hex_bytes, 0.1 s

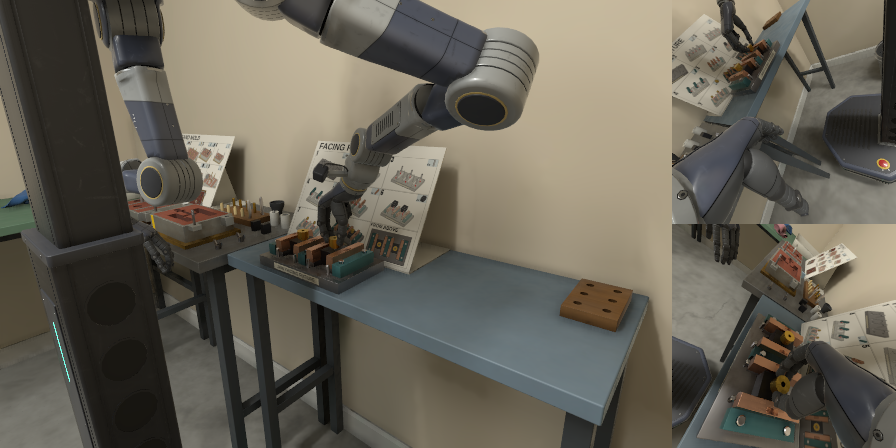R -15 299 856, 0 100 -1, -59 1 81, 20, tips 14 30 124, 23 64 125, 6 65 124, -10 42 56, -22 41 51. L -479 366 887, 0 100 0, -100 0 -1, 96, tips 15 12 123, 21 -106 124, 4 -106 125, -13 -107 122, -28 -104 102. Base. Camera 1203, -1 30 96, 100 4 0

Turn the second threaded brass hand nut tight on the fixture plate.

8008008007FA80A998F2C800800800800800800800800800800800800800800800800800800800800800000800800800800800800800800800800800800800800800800800800
